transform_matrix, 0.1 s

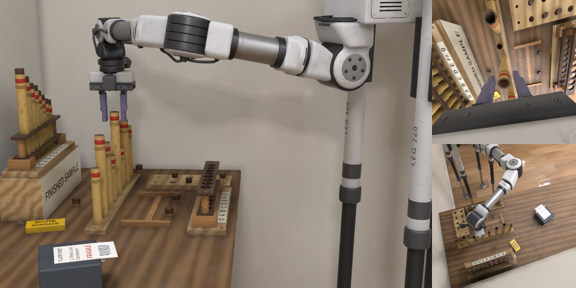R 715 -345 978, 0 -1 -100, -94 33 0, 38. Base. Camera 898 1299 1308, -26 -93 -24, -96 27 -1
matrix: -0.331 -0.944 -0.003 0.715 -0.943 0.331 -0.007 -0.345 0.008 0.000 -1.000 0.978; gripper: 0.038
base: 0.000 0.000 0.000

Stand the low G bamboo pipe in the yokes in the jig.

matrix: -0.331 -0.944 -0.003 0.715 -0.943 0.331 -0.008 -0.345 0.009 0.000 -1.000 0.978; gripper: 0.020
